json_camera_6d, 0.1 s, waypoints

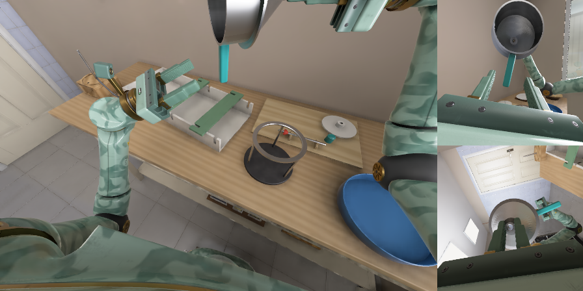R 118 -244 220, -98 -12 17, 6 62 78, 17. L -60 -145 308, 90 -38 -21, 25 86 -44, 56. Base. Camera 459, 0 -61 -79
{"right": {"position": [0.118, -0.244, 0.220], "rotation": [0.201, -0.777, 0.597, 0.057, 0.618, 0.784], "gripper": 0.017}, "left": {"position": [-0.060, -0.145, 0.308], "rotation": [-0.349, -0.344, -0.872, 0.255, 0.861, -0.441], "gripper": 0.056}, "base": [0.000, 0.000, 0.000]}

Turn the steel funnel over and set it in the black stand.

{"right": {"position": [0.119, -0.244, 0.219], "rotation": [0.201, -0.775, 0.599, 0.049, 0.619, 0.784], "gripper": 0.000}, "left": {"position": [-0.060, -0.144, 0.309], "rotation": [-0.349, -0.344, -0.872, 0.255, 0.861, -0.441], "gripper": 0.056}, "base": [0.000, 0.001, 0.000]}
